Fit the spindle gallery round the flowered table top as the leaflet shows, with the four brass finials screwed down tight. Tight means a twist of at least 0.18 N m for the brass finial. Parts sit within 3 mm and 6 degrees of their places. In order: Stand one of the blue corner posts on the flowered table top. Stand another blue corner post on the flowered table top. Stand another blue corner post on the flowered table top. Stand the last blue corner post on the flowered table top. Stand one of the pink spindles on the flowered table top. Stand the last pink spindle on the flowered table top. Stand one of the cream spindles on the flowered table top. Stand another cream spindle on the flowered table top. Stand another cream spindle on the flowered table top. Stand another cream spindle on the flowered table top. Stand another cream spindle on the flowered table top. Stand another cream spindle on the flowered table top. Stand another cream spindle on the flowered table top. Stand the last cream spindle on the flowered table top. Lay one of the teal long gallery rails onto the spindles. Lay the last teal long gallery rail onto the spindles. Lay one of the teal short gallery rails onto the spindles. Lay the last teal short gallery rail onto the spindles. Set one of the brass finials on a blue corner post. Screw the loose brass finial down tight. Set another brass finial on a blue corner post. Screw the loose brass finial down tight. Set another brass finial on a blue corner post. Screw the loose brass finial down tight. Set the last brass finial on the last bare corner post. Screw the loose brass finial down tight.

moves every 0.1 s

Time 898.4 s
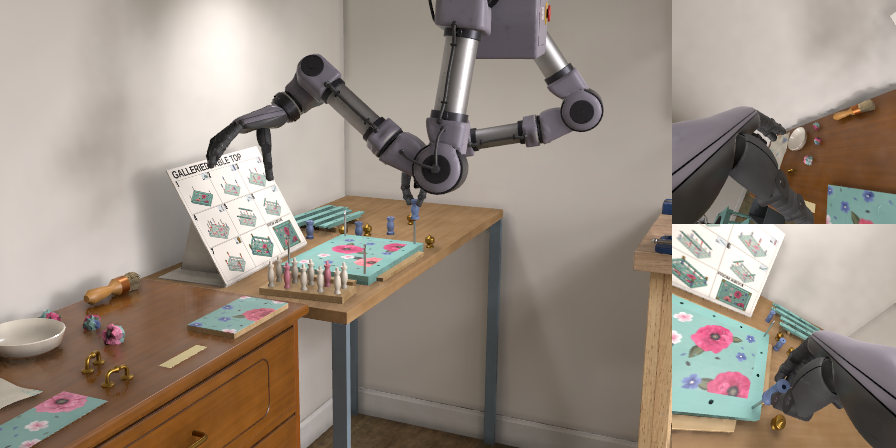C513 R549618806496600500432497573014t515532624i522560626m505561625r488543556l472540551e640554755 L452573676479593471596526513096t515512623i526395624m505394625r484394622l460398603e547570651

R500505500
R500504500
hold
R500501500
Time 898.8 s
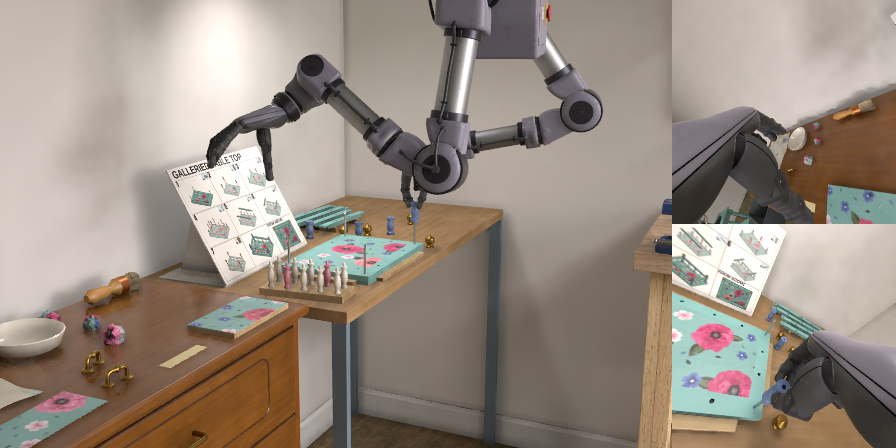C513 R549619806496600500432497573014t515532624i522560626m505561625r488543556l472540551e640554755 L452573676479593471596526513096t515512623i526395624m505394625r484394622l460398603e547570651

hold
hold
R500507500
R500514500
R500523500
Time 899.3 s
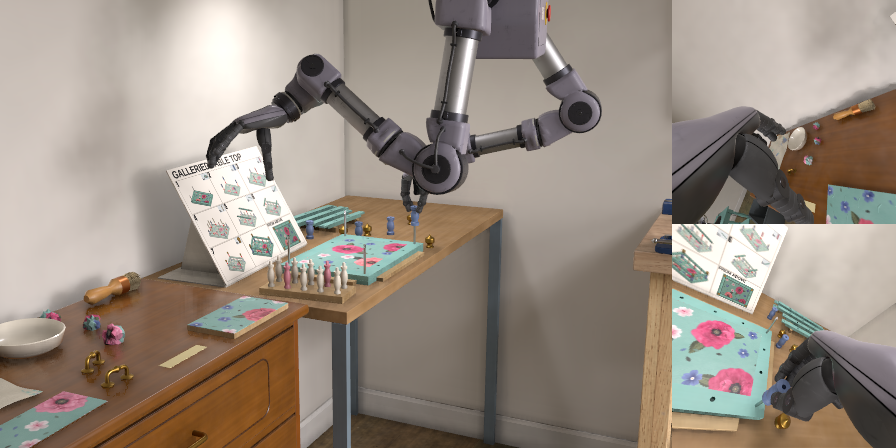C513 R549623806496600500432497573014t515532624i522560626m505561625r488543556l472540551e640555755 L452573676479593471596526513096t515512623i526395624m505394625r484394622l460398603e547570651

R500528500
R500527500500500501500
R500522500
R501515500
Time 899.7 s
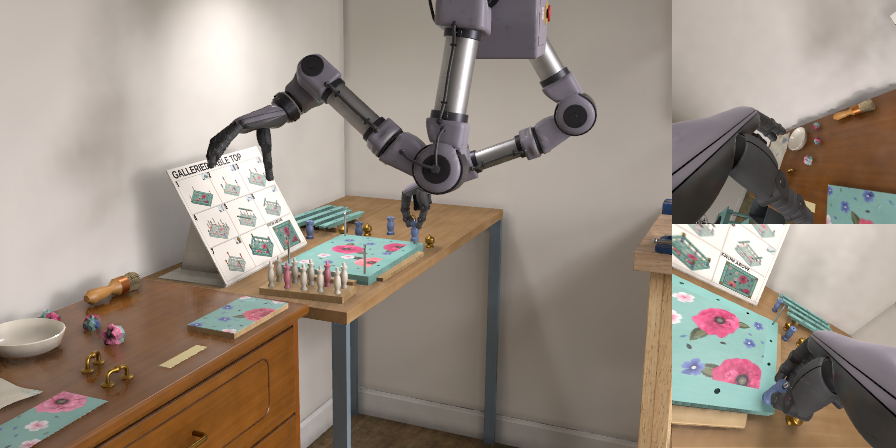C513 R549633806495600500432497573014t515532624i522560626m505561625r488543556l472540551e637557756 L452573676479593471596526513096t515512623i526395624m505394625r484394622l460398603e547570651

R500509500
hold
R500501500
hold
hold
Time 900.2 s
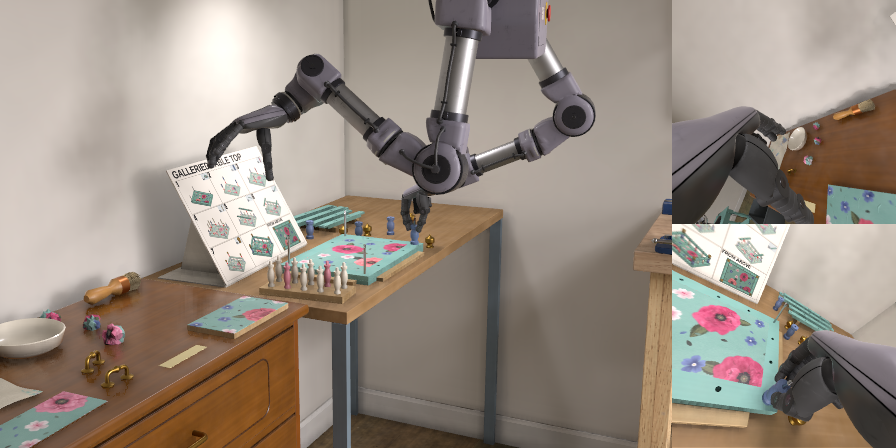C513 R549634806495600500432497573014t515532624i522560626m505561625r488543556l472540551e637557756 L452573676479593471596526513096t515512623i526395624m505394625r484394622l460398603e547570651

hold
Rt501511497i500493498m500496499
Rt500504499i500498499m500499499
Rt500499500i500501500m500501500
hold
Rt500499500i500501500
Rt500499500i500501500m500501500
Rt500497500i500503500m500503500
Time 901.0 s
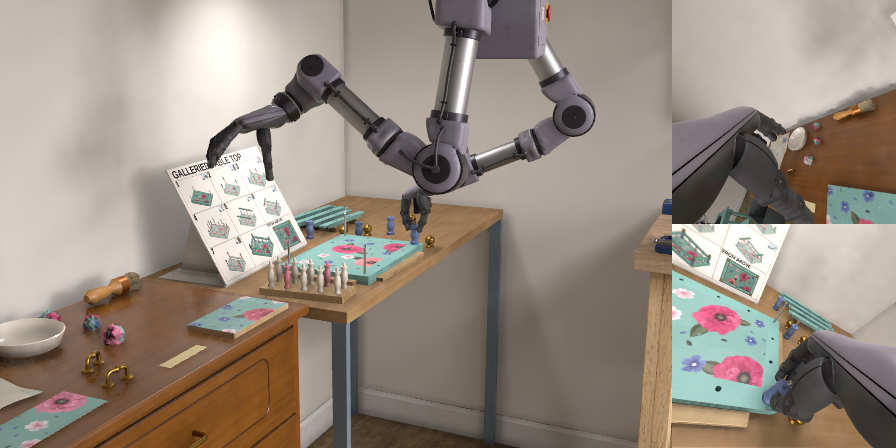C513 R549634806495600500432497573019t515529624i522562626m505563625r488543556l472540551e637557756 L452573676479593471596526513096t515512623i526395624m505394625r484394622l460398603e547570651

Rt500493500i501508500m500508500r500499503l500499503
Rt500493500i501509499r500497506l500499504
Rt500496500i501506499r500497507l500499504
Rt500499500r500498506l500499505
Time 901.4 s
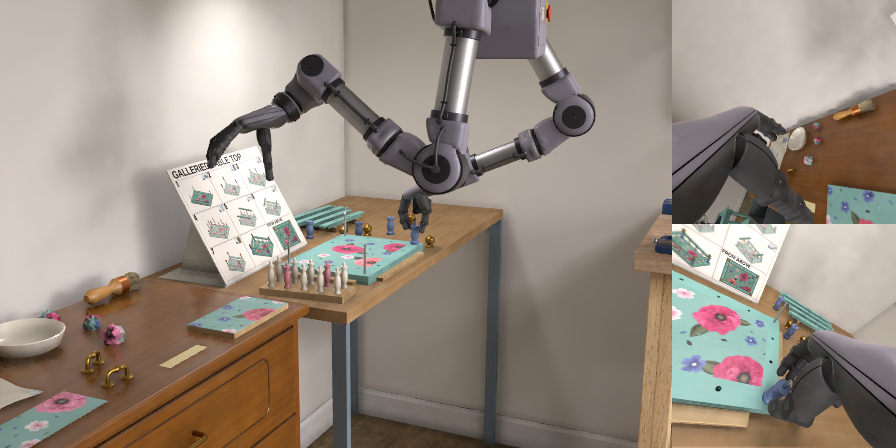C513 R549634806495600500432497573033t515523624i523570625m505570625r489540561l473539554e637557756 L452573676479593471596526513096t515512623i526395624m505394625r484394622l460398603e547570651

R500498500r500500504l500499504
R500490500r500500503l500499504
R500480500
R499466504500500499500
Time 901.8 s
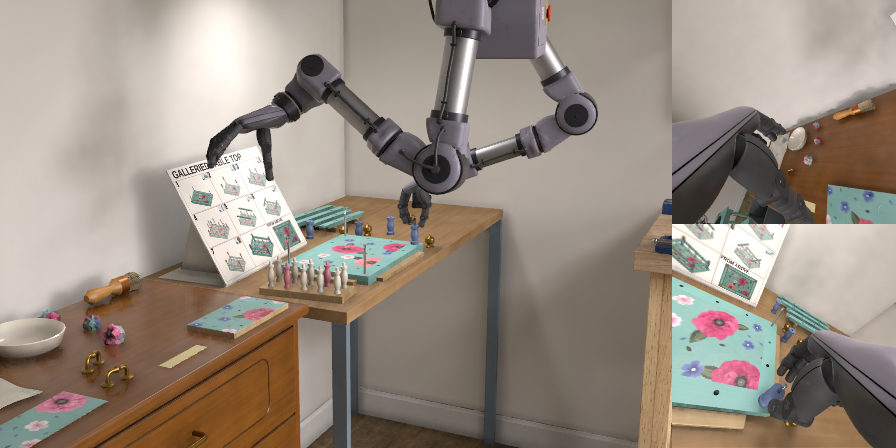C513 R549629806495600500432497573033t515523624i523571625m505570625r489540566l473538559e638556756 L452573676479593471596526513096t515512623i526395624m505394625r484394622l460398603e547570651

R497459509
R493462523500500498500
R490474536
R487492545501500498500
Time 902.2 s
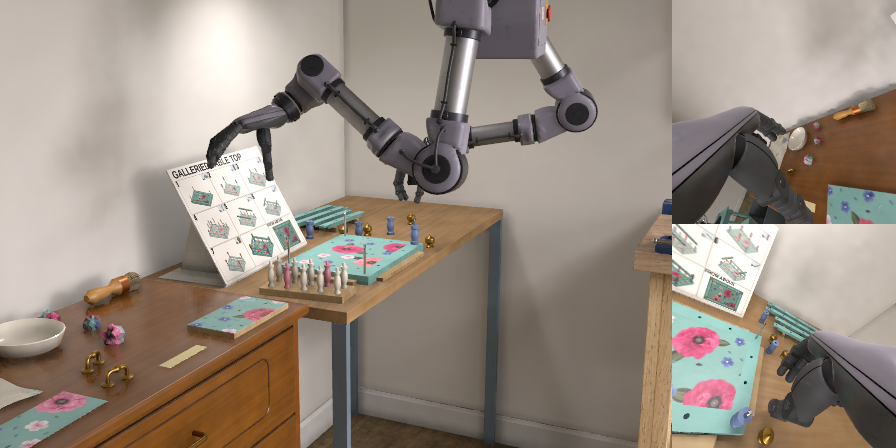C513 R547617814497600499432498573033t515523624i523571625m505570625r489540566l473538559e640555767 L452573675479593471596526513096t515512623i526395624m505394625r484394622l460398603e547570651

R487507548
R487516548500500499500
R487519549500500499500
R487520549
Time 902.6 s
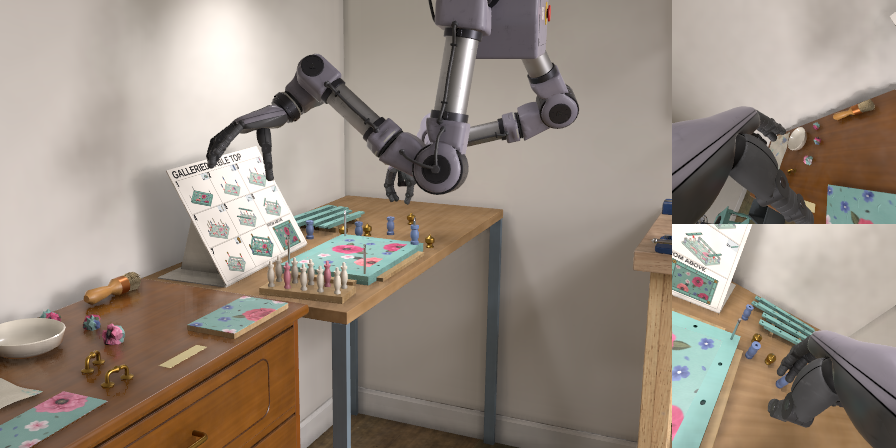C513 R541623836499600499432500573033t515523624i523571625m505570625r489540566l473538559e635555790 L452573676479593471596526513096t515512623i526395624m505394625r484394622l460398603e547570651

R487521546
R490520540
R491520535501500499500
R493517524
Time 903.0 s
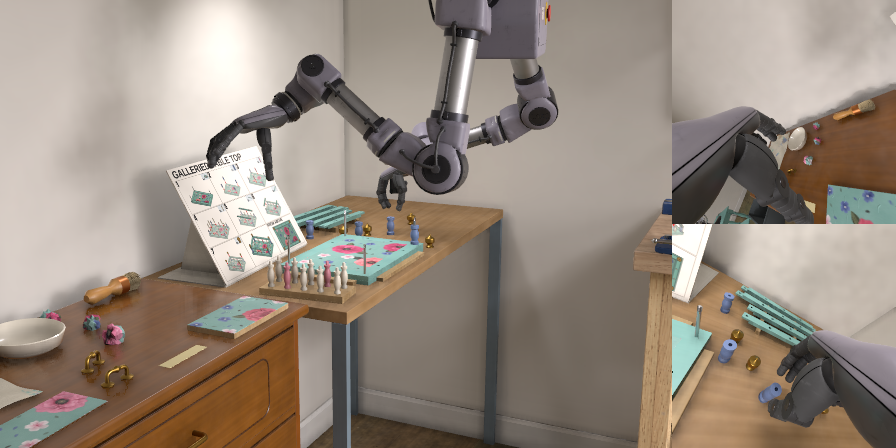C513 R537630851499600500432500573033t515523624i523571625m505570625r489540566l473538559e625557800 L452573676479593471596526513096t515512623i526395624m505394625r484394622l460398603e547570651

R496513514
R499508505
hold
hold
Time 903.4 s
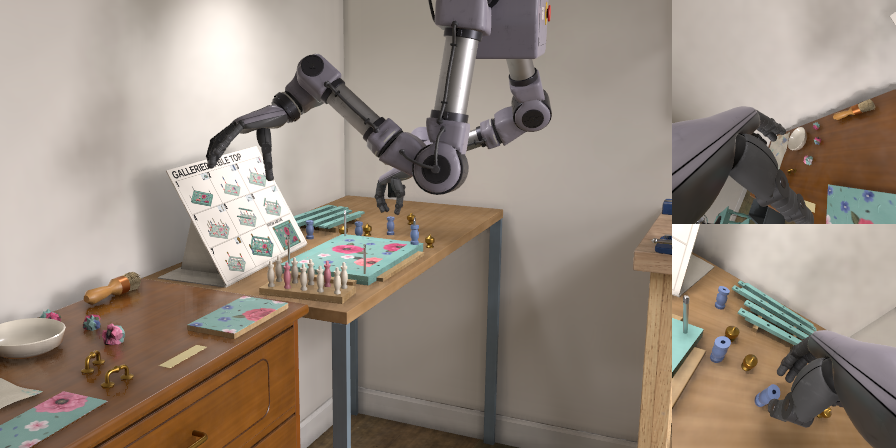C513 R536633855500600500432500573033t515523624i523571625m505570625r489540566l473538559e621558800 L452573676479593471596526513096t515512623i526395624m505394625r484394622l460398603e547570651

hold
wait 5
R500504500
R500508500
R499512500
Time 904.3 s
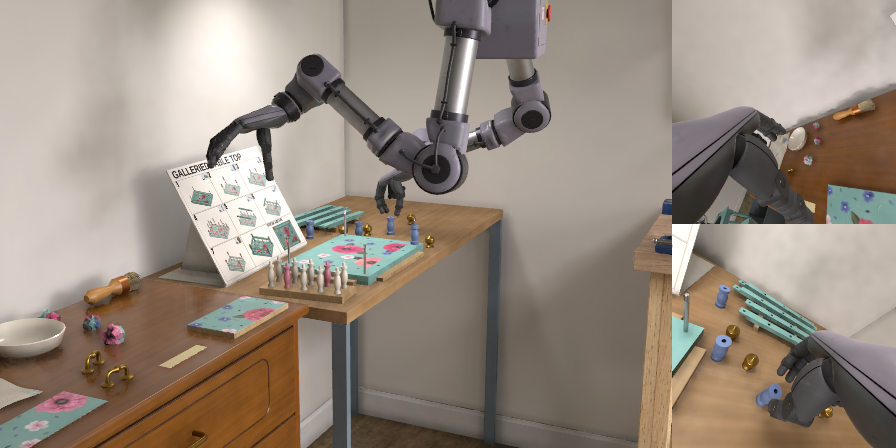C513 R536635854500600500432500573033t515523624i523571625m505570625r489540566l473538559e621559800 L452573676479593471596526513096t515512623i526395624m505394625r484394622l460398603e547570651

R500514500
R500512500
R500508500
R499503500
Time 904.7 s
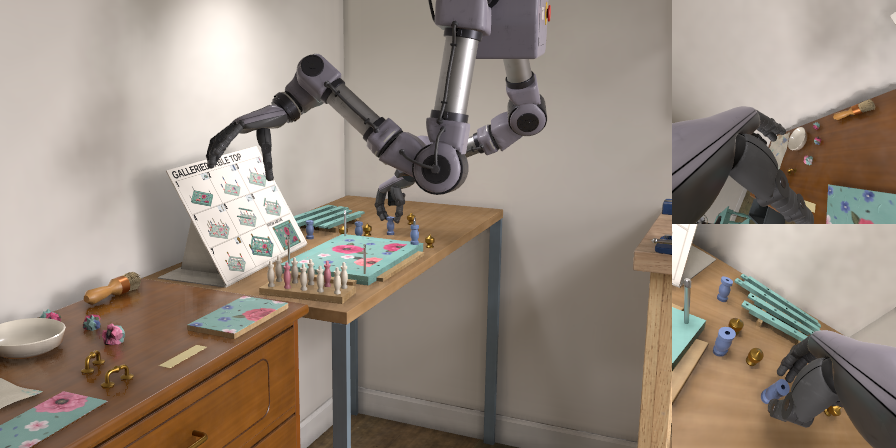C513 R536639854500600500432500573033t515523624i523571625m505570625r489540566l473538559e618561798 L452573676479593471596526513096t515512623i526395624m505394625r484394622l460398603e547570651

R500501500
hold
hold
Rt500502500i500499500m500498500
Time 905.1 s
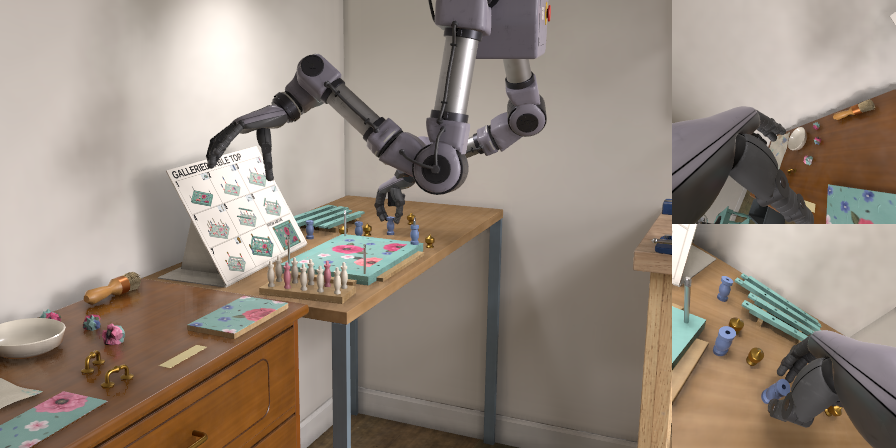C513 R536640854500600500432500573033t515523624i523571625m505570625r489540566l473538559e618561798 L452573676479593471596526513096t515512623i526395624m505394625r484394622l460398603e547570651

Rt500505500i500496500m500495500
Rm500495500
Rt500504500i500496500m500495500
Rt500504500i500496500m500495500
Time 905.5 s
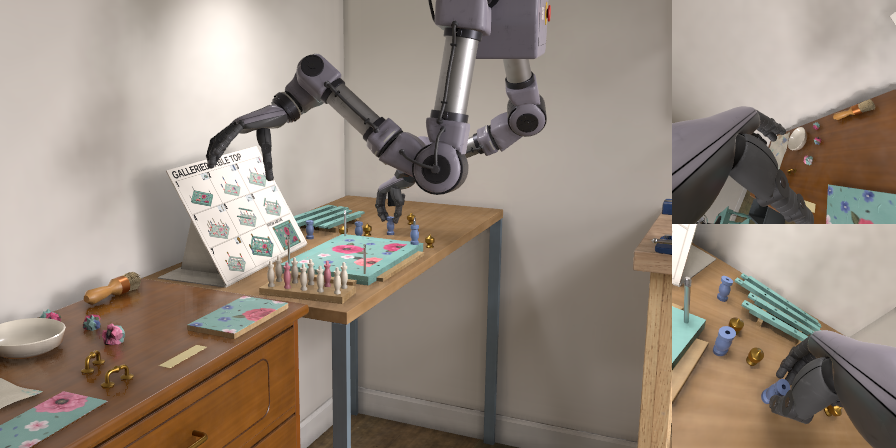C513 R536640854500600500432500573023t515528624i522566625m505564625r489540566l473538559e618561798 L452573676479593471596526513096t515512623i526395624m505394625r484394622l460398603e547570651

Rt500504500i500496500m500495500
Rt500504500i500496500m500495500
Rt500499500i500496500m500499500
Ri500496501
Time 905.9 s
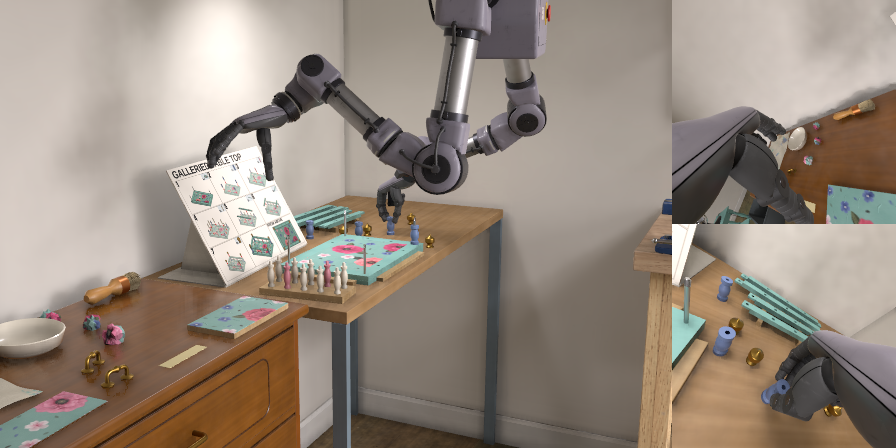C513 R536640854500600500432500573017t515530625i522562625m505561626r489540566l473538559e618561798 L452573676479593471596526513096t515512623i526395624m505394625r484394622l460398603e547570651

Ri500496500
Ri499494500
Rt500504499i500498499m500498499
Rt501509498i500497499m500496499r500500498l500500499
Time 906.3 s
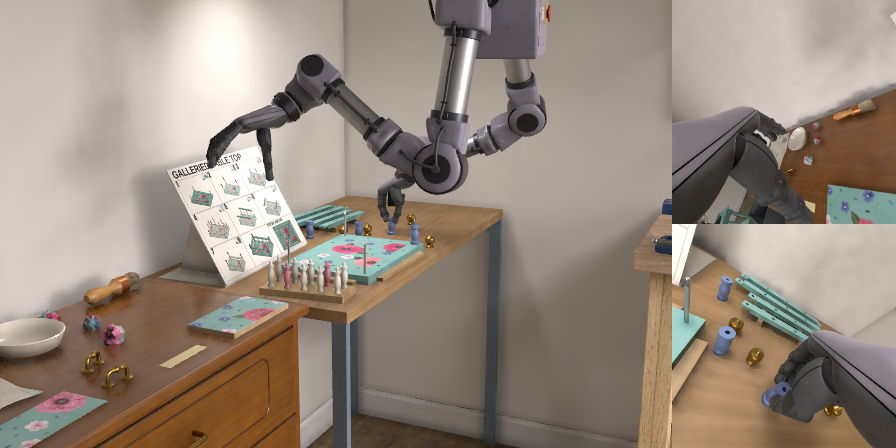C513 R536640854500600500432500573016t515528624i521558626m505561625r489540566l473538559e618561798 L452573676479593471596526513096t515512623i526395624m505394625r484394622l460398603e547570651

Rr500500497l500500497
Rt501509498i500496499m500496499
Rt501510497i500495498m500495497r500500497l500500497
R500501500500499500500r500500497l500500498
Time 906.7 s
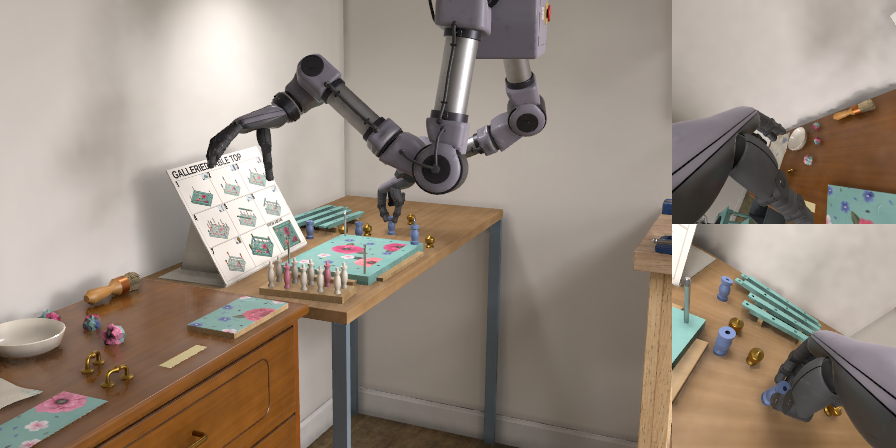C513 R536640854500600500432500573014t515531624i521558625m505560625r489540562l473538556e618561798 L452573676479593471596526513096t515512623i526395624m505394625r484394622l460398603e547570651

Rm500494498l500500498
R500500500500500500500r500500497l500500498
hold
R500500500t500510498r500501497l500501498
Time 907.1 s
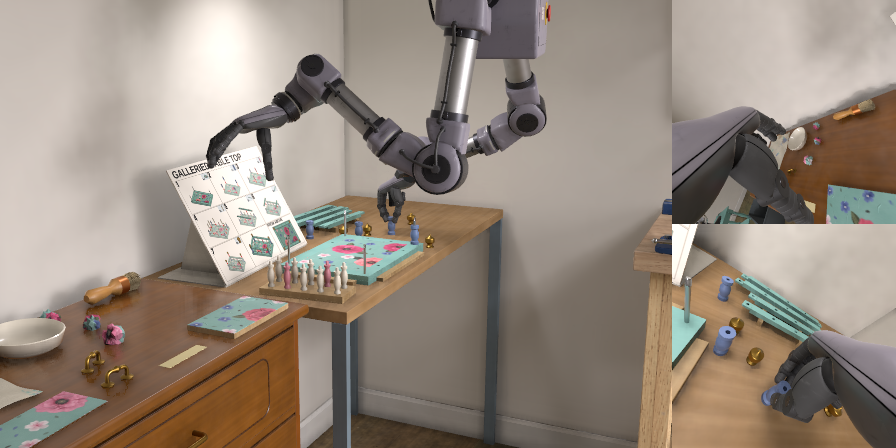C513 R536640854500600500431500573014t515531624i521558625m505560625r489540559l473538554e618561798 L452573676479593471596526513096t515512623i526395624m505394625r484394622l460398603e547570651

hold
hold
R499492499r500501499l500501499
R496483496
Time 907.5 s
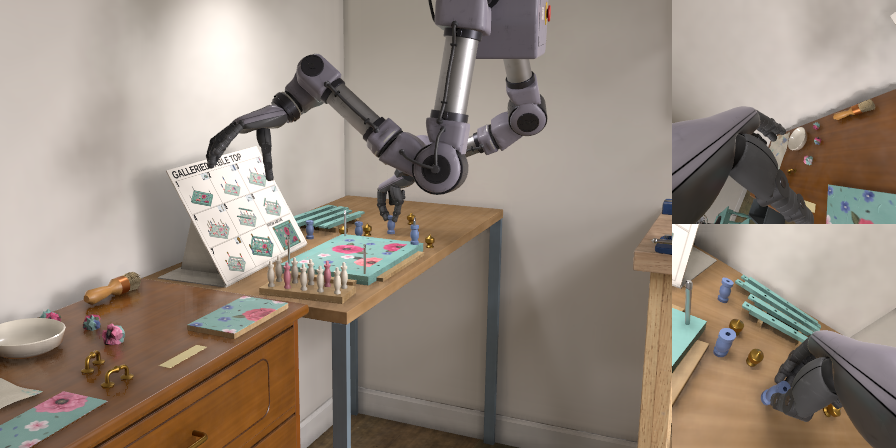C513 R536638854500600500432500573014t515531624i521558625m505560626r488542557l473539552e618560798 L452573676479593471596526513096t515512623i526395624m505394625r484394622l460398603e547570651

R486476490
R477474483m500494497r500501499l500501499
R471473477
R469472475
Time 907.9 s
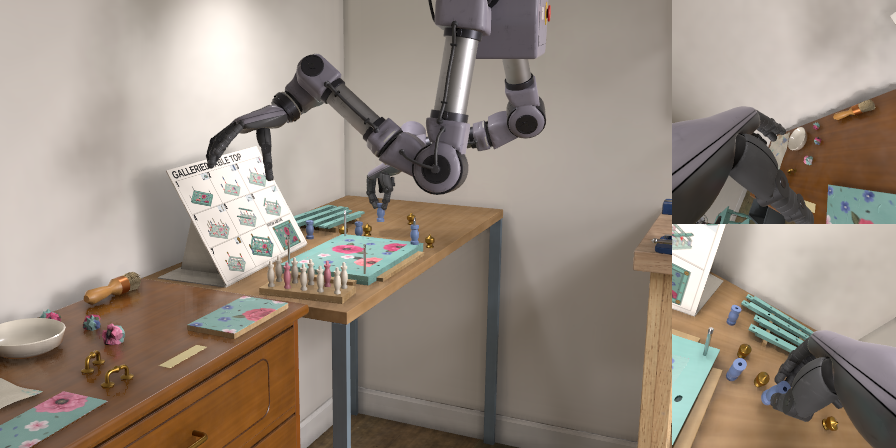C513 R527627847500600500432499573014t515531624i521558625m505560625r488543556l472540551e617562796 L452573676479593471596526513096t515512623i526395624m505394625r484394622l460398603e547570651

R468471475
R468472475
R468474475
R468476475
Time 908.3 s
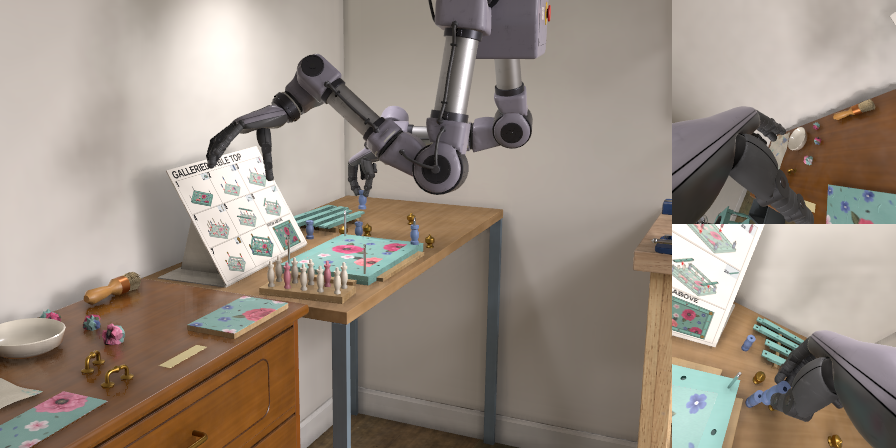C513 R515617838500600500432499573014t515531624i521558625m505560625r488543556l472540551e607567787 L452573676479593471596526513096t515512623i526395624m505394625r484394622l460398603e547570651

R470481476500501499500
R473488478
R482500485
R490507493
